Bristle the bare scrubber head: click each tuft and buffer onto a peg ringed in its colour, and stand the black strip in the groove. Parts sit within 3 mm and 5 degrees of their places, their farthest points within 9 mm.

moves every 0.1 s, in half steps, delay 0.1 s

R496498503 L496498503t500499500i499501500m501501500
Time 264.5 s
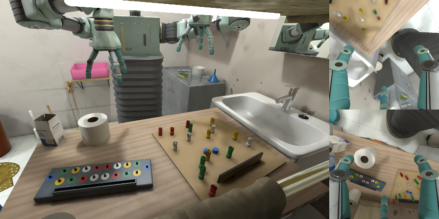C528 R451539390500600500599500511142t500418647i571541647m429541647e383490406 L537519430500600500401500489142t500582647i571459647m429459647e591486465

R496496503 L500502504t500491500i492505500m508505500
R497494505 L505508507t500488500i490506500m510506500
R496488507 L519520512t500489500i490505500m510505500
R496480512 L531536518t500492500i490505500m509505500
R496472513 L546554525500498500500t500494500i490505500m510505500
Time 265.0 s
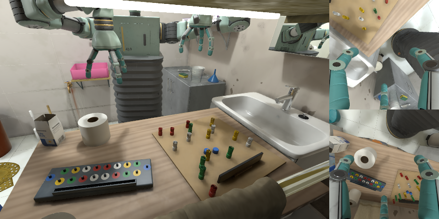C528 R450538391500600500599500511142t500418647i571541647m429541647e383489407 L539521431500600500401500489122t500569647i560465647m440465647e593488469

R494466517 L557570533t500495500i491506500m510506500
R493464519 L567580535t500495500i491506500m509506500
R494460522 L573586538t500493500i490506500m510506500
R495462520 L567580535t500492500i490506500m510506500
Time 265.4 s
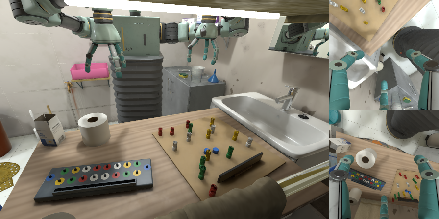C528 R450533393500600500599500511142t500418647i571541647m429541647e382485408 L550534436500600500401500488100t500562647i548472647m452472647e600497483

R495466515 L557570533t500491500i490506500m510506500
R494476513 L541550525499498497500t500492500i490506500m510506500
R494484508 L528532516t500492500i489506500m511506500
R495490506 L513516509t500492500i489506500m511506500
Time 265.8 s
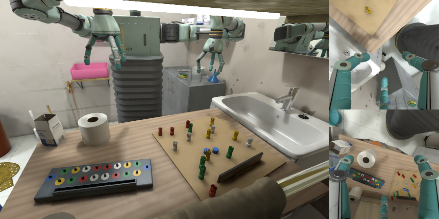C528 R449528396500600500599500511142t500418647i571541647m429541647e381482409 L560547441500600500401500487074t500551647i536479647m464479647e603502496

R496494503 Lt500489500i489506500m511506500
Lt500488500i489506500m511506500
Lt500487500i490506500m510506500
Lt500487500i495503500m505503500
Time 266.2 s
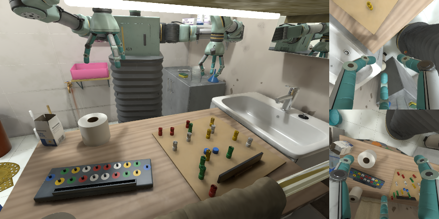C528 R449527396500600500599500511142t500418647i571541647m429541647e381482409 L561548442500600500401500487045t500538647i523486647m477486647e603503497

Lt500487499i496502499m504502499
Lt500498499i497502499m503502499
Lt500493497i488507495m512507495
R496496505 L496494503t500496500i499500500m501500500
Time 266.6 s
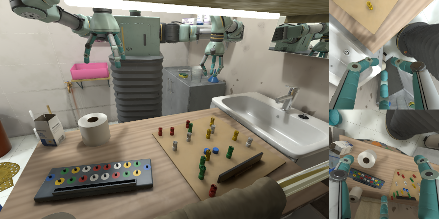C528 R449527396500600500599500511142t500418647i571541647m429541647e381482409 L561548442500600500401500487029t500527646i518490646m482490646e603503497

L495494502t500497501i502499501m498499501
Lt500498501
L496496503t500496499i495503498m505503498
Lt500498500i501499500m499499500
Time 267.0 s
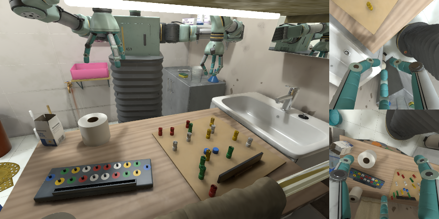C528 R449527396500600500599500511142t500418647i571541647m429541647e381482409 L561548442500600500401500487025t500522646i517490646m483490646e603503497

hold
Lt500501501
R498506504e503510499 L496504503i502499501m498499501e499508497
R496520503e503524499 L496518503e499522497
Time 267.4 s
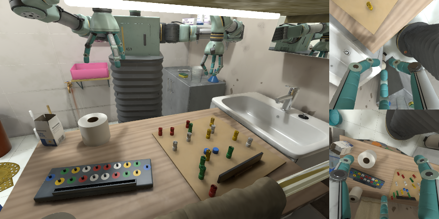C528 R449527396500600500599500511142t500418647i571541647m429541647e381482409 L561548442500600500401500487025t500521647i517490646m483490646e603503497

R496538503e503542499 L497538501e499540497
R497552501e501554498 L499552502e499554497
R499562502e502562496 L499562502e500558500
R499558502e502558496 L499556502e501554498
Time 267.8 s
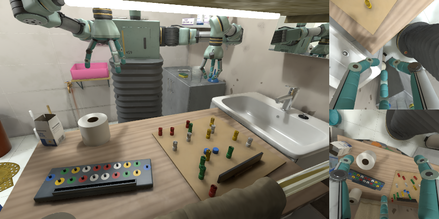C528 R449534396500600500599500511142t500418647i571541647m429541647e381491409 L561556442500600500401500487026t500521647i518489647m482489647e603511497

R498546504e501550498 L497546501e499546497
R496540503e502544501 L497540501e500544496
R496542503e502548501 L496544503e500548496
R497548501e503552499 L496548503e499552497
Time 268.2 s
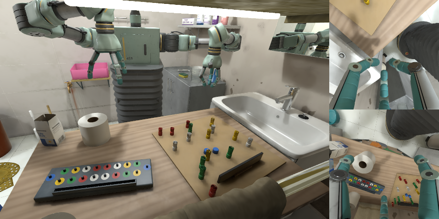C528 R449544396500600500599500511142t500418647i571541647m429541647e381499409 L561565442500600500401500487026t500521647i518489647m482489647e603519497

R497544501e503548499 L497542501e500550496
R499532502e504538502 L497530501e500544496
hold
hold
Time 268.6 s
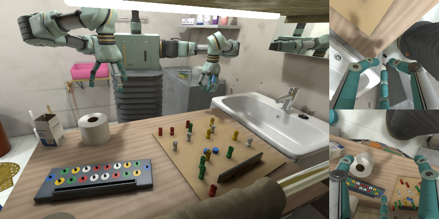C528 R449551396500600500599500511142t500418647i571541647m429541647e381507409 L561573442500600500401500487026t500521647i518489647m482489647e603527497

hold
hold
L499498502500500500500
L499498502
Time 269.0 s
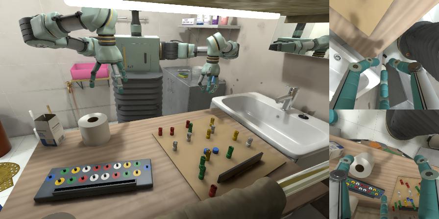C528 R449551396500600500599500511142t500418647i571541647m429541647e381506409 L561573442500600500401500487026t500521647i518489647m482489647e603527497

B501500498
B503498490
B508495476
B513492461
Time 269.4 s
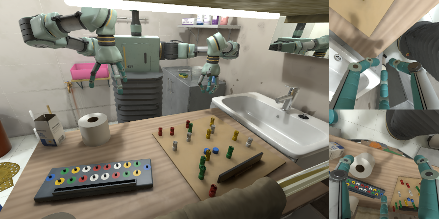C528 R447551396500600500600500509142t500418647i571541647m429541647e378506410 L560573440500600500401500489026t500521647i518489647m482489647e602527491

B518489447
B521486436
B524484428
B525483424
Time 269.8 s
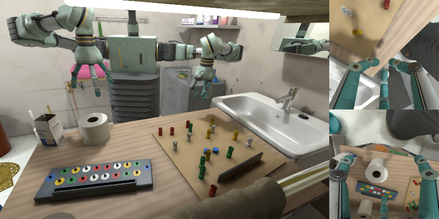C528 R425552390500600500600500493142t500418647i571541647m429541647e357507416 L543573416500600500400500505026t500521647i518489647m482489647e591527458

B525483423
B524484426
B522486433
B519488443
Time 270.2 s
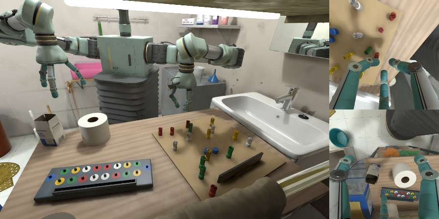C528 R394552390500600500596500472142t500418647i571541647m429541647e334506429 L515573389500600500403500526026t500521647i518489647m482489647e572527421

B514490455
B510494469
B505497485
hold
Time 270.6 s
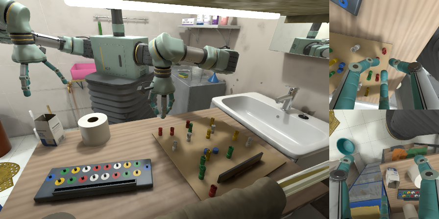C528 R377552392500600500592500461142t500418647i571541647m429541647e324506436 L497572378501600500407501537026t500521647i518489647m482489647e561527405

hold
hold
hold
hold
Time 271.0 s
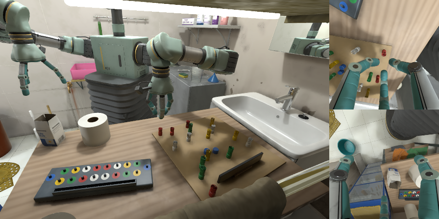C528 R378551392500600500592500461142t500418647i571541647m429541647e324506436 L498573378500600500407500537026t500521647i518489647m482489647e561527405

hold
hold
hold
hold
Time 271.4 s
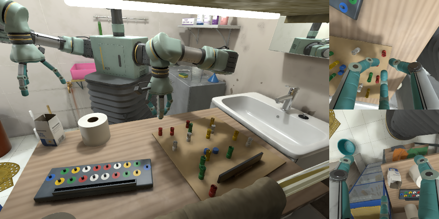C528 R377552392500600500592500461142t500418647i571541647m429541647e324506436 L497573378500600500407500537026t500521647i518489647m482489647e560527405

L501500503
L503506504
L503522504
L503536504
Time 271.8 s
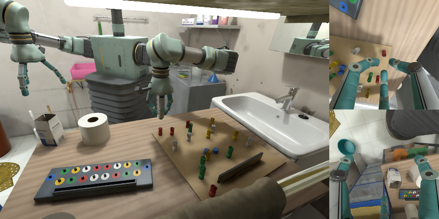C528 R377551392500600500592500461142t500418647i571541647m429541647e324506436 L498574378500600500407500537026t500521647i518489647m482489647e561528406

L500548504500498500500
L500550504
L498542504
L499528502
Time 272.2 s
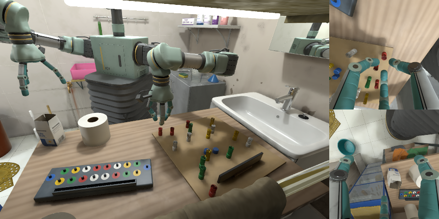C528 R377551392500600500592500461142t500418647i571541647m429541647e324506436 L498582378500600500407500536026t500521647i518489647m482489647e562530407

L499514502
hold
hold
hold
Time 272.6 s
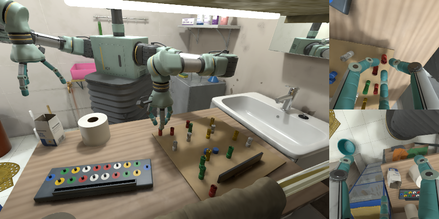C528 R377551392500600500592500461142t500418647i571541647m429541647e324506436 L498585378500600500407500536026t500521647i518489647m482489647e562530407

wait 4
L499500502
L501508503
L501516503
L500524504
L500526504t500495500i496503500m504503500
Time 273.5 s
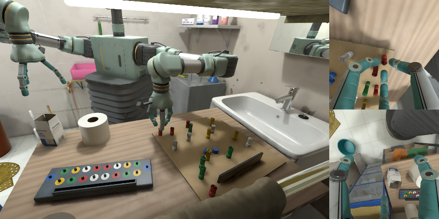C528 R377551392500600500592500461142t500418647i571541647m429541647e324506436 L498587378500600500407500536026t500521647i518489647m482489647e562531408

L500524504
L501516503t500495500i495503500m505503500
Lt500495500i495503500m505503500
L499500502t500495500i495503500m505503500
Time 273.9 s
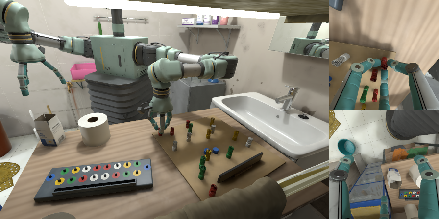C528 R377551392500600500592500461142t500418647i571541647m429541647e324506436 L499592378500600500407500536016t500516647i514492647m486492647e562532408

Lt500499500i499500500m505503500
Lt500493496i490506494m510505494
Lt500483490i479512485m521512485
L499494502t500481489i477513484m522513483
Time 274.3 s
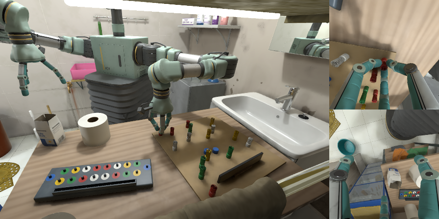C528 R377551392500600500592500461142t500418647i571541647m429541647e324506436 L499592378500600500407500536011t500514647i512493647m489494647e562532408

L499486502
L492472498t500483491m521512485
L484458488
L468452471
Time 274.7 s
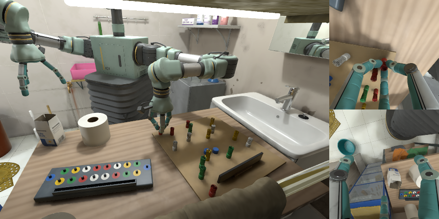C528 R377551392500600500592500461142t500418647i571541647m429541647e324506436 L498589378500600500407500536009t500513646i511493646m490494646e561531407

L447456449
L429468432
L417478419
L413488415
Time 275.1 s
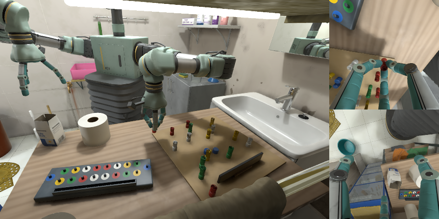C528 R377551392500600500592500461142t500418647i571541647m429541647e324506436 L488583368500600500407500536009t500513646i511493646m490494646e551530394

L411494414
L411496414t500482490i477513484m522513484
L413496415t500479488i474515481m525514481
L413496415t500477486i472516478m527516478
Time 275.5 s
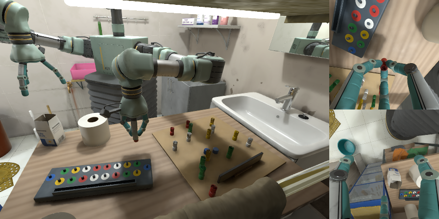C528 R377551392500600500592500461142t500418647i571541647m429541647e324506436 L473582352500600501407500536009t500513646i511493646m490494646e534529380

L413498415t500476485i470517476m529516476
L411498414
L411498414
L415498420
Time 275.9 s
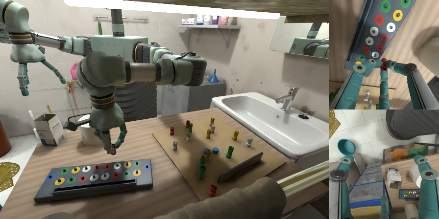C528 R377551392500600500592500461142t500418647i571541647m429541647e324506436 L457582336500600501407500536009t500512646i511493646m490494646e514528371

L427500431
L444504446
L464506464
L480506481t500478486i472517478m527516478
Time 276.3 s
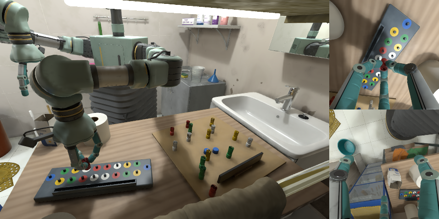C528 R377552392500600500592500461142t500418647i571541647m429541647e324506436 L444583323500600501407500536009t500512646i511493646m490494646e499527367

L492504494t500484491i478513485m520512485
hold
L499498502
hold
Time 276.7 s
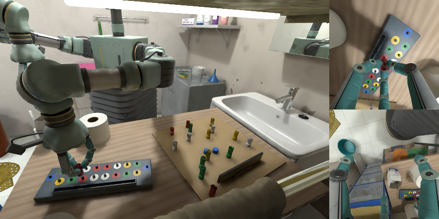C528 R377551392500600500592500461142t500418647i571541647m429541647e324506436 L443584321500600500407500536009t500512646i511493646m489494646e497528367

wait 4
L502504505
L504512506
L502516505
L501516503
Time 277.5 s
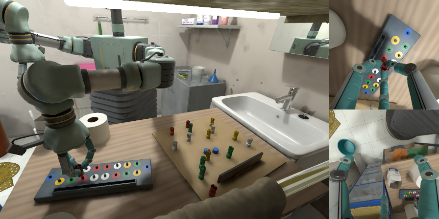C528 R377551392500600500592500461142t500418647i571541647m429541647e324506436 L443585322500600500407500536009t500512646i511493646m489494646e497529367

L501514503
L501516503
L501516503
L501516503
